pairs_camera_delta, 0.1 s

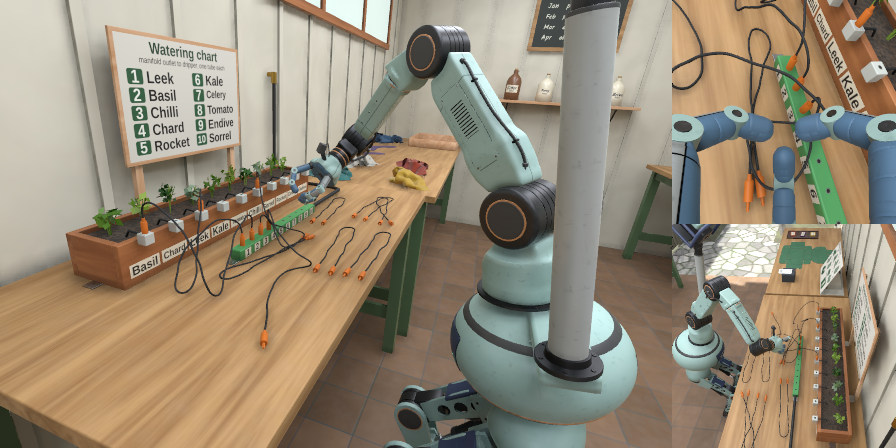R -102 -73 985, -66 69 -31, -58 -21 79, 20, tips 0 -18 133, 16 9 132, -16 9 133. Base. Camera 418, 6 -94 -35

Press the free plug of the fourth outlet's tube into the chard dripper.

position x=+0 y=+16 z=-44 rotation rx=+13.0 ry=-13.8 rz=-3.2 grip=-1 thumb thumb_x=+0 thumb_y=-1 thumb_z=+0 index index_x=+0 index_y=+0 index_z=+0 middle middle_x=+0 middle_y=+1 middle_z=+0 | base forward=+0 left=+0 turn_left=+0.0
